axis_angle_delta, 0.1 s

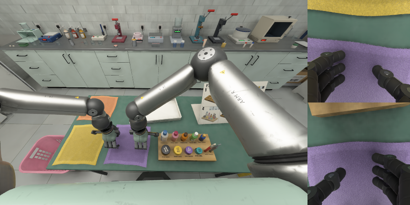R 355 62 57, -1 0 -100, -100 8 1, 44, tips 0 -31 145, 23 30 147, 0 31 147, -23 30 146. L 370 233 39, -2 0 -100, 100 -8 -2, 45, tips 0 32 145, 23 -31 146, 0 -31 147, -23 -31 147. Base. Camera 132 0 685, 64 -2 -77, -2 -100 0

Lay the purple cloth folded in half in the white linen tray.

right position: -0.1 0.0 -1.9; rotation: 0.57 -0.66 0.49 0.2; gripper: 4.5; thumb: 0.0 0.0 0.0; index: 0.0 0.0 0.0; middle: 0.0 0.0 0.0; ring: 0.0 0.0 0.0
left position: 0.0 0.0 -0.8; rotation: -0.63 -0.29 0.72 0.2; gripper: 4.5; thumb: 0.0 0.0 0.0; index: 0.0 0.0 0.0; middle: 0.0 0.0 0.0
base: 0.0 0.0 0.0
